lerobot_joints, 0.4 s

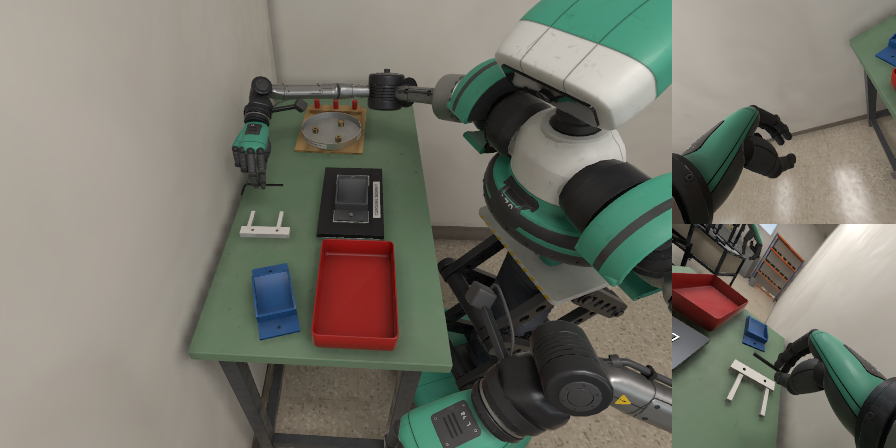R joints 65 62 -44 74 128 -74 -70, 569 -306 117, 15 39 -91, 30 86 41, 2, tips 15 39 124, 23 56 126, 7 55 126, -10 42 58, -22 41 53. L joints 50 89 -25 125 77 -74 37, 464 332 168, 0 1 -100, -100 1 0, 21, tips 15 -29 124, 24 -65 125, 6 -65 125, -10 -40 66, -22 -39 60. Torso joints 211. Base. Camera 591 440 695, -19 -68 -71, -96 28 -2
{"right_j1.pos": 64.9, "right_j2.pos": 62.1, "right_j3.pos": -43.8, "right_j4.pos": 73.8, "right_j5.pos": 127.5, "right_j6.pos": -74.4, "right_j7.pos": -70.3, "right_grip.pos": 2, "right_thumb_x.pos": 15.2, "right_thumb_y.pos": 38.6, "right_thumb_z.pos": 124.5, "right_index_x.pos": 23.4, "right_index_y.pos": 55.8, "right_index_z.pos": 125.6, "right_middle_x.pos": 6.6, "right_middle_y.pos": 55.1, "right_middle_z.pos": 125.8, "right_ring_x.pos": -10.3, "right_ring_y.pos": 42.1, "right_ring_z.pos": 58.1, "right_little_x.pos": -21.7, "right_little_y.pos": 41.3, "right_little_z.pos": 52.8, "left_j1.pos": 50.4, "left_j2.pos": 89.4, "left_j3.pos": -24.7, "left_j4.pos": 125.2, "left_j5.pos": 77.3, "left_j6.pos": -73.6, "left_j7.pos": 36.6, "left_grip.pos": 22, "left_thumb_x.pos": 15.1, "left_thumb_y.pos": -28.6, "left_thumb_z.pos": 124.3, "left_index_x.pos": 23.8, "left_index_y.pos": -64.6, "left_index_z.pos": 125.2, "left_middle_x.pos": 5.8, "left_middle_y.pos": -64.5, "left_middle_z.pos": 125.4, "left_ring_x.pos": -9.7, "left_ring_y.pos": -39.7, "left_ring_z.pos": 65.9, "left_little_x.pos": -21.7, "left_little_y.pos": -38.7, "left_little_z.pos": 59.9, "t1.pos": 211.3, "forward.pos": 0.0, "left.pos": 0.0, "turn_left.pos": 0.0}

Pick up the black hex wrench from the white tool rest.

{"right_j1.pos": 67.0, "right_j2.pos": 62.4, "right_j3.pos": -44.2, "right_j4.pos": 73.9, "right_j5.pos": 127.6, "right_j6.pos": -75.2, "right_j7.pos": -68.9, "right_grip.pos": 0, "right_thumb_x.pos": 16.0, "right_thumb_y.pos": 45.2, "right_thumb_z.pos": 122.5, "right_index_x.pos": 22.7, "right_index_y.pos": 52.1, "right_index_z.pos": 124.4, "right_middle_x.pos": 6.3, "right_middle_y.pos": 51.4, "right_middle_z.pos": 124.2, "right_ring_x.pos": -10.4, "right_ring_y.pos": 42.3, "right_ring_z.pos": 57.8, "right_little_x.pos": -21.7, "right_little_y.pos": 41.3, "right_little_z.pos": 51.8, "left_j1.pos": 50.5, "left_j2.pos": 89.4, "left_j3.pos": -24.6, "left_j4.pos": 125.2, "left_j5.pos": 77.3, "left_j6.pos": -73.7, "left_j7.pos": 36.6, "left_grip.pos": 22, "left_thumb_x.pos": 15.3, "left_thumb_y.pos": -28.7, "left_thumb_z.pos": 124.3, "left_index_x.pos": 23.8, "left_index_y.pos": -63.9, "left_index_z.pos": 125.2, "left_middle_x.pos": 5.8, "left_middle_y.pos": -64.7, "left_middle_z.pos": 125.5, "left_ring_x.pos": -9.7, "left_ring_y.pos": -39.8, "left_ring_z.pos": 65.8, "left_little_x.pos": -21.6, "left_little_y.pos": -38.7, "left_little_z.pos": 59.8, "t1.pos": 210.9, "forward.pos": 0.0, "left.pos": 0.0, "turn_left.pos": 0.0}
